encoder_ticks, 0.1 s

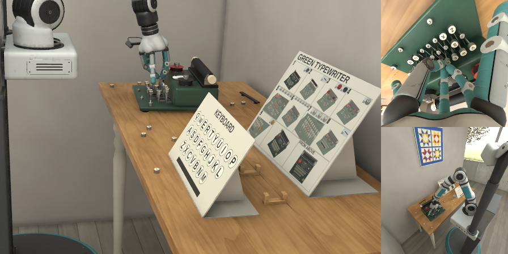R joints -29 19 129 -24 21 55, 476 192 91, 26 -2 -97, 96 -8 26, 5, tips 0 -10 147, 111 -36 131, 7 8 147, -6 8 147, -111 -36 131. Torso joints 668. Base. Camera 29 -1715 580, 27 90 -33, 96 -27 7
1715,2265,3512,1779,2291,2675,5,0,-10,147,111,-36,131,7,8,147,-6,8,147,-111,-36,131,668,0,0,2048

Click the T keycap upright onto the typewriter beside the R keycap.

1722,2256,3516,1788,2294,2660,4,0,-9,147,113,-36,128,6,8,146,-6,8,146,-113,-37,129,669,0,0,2048
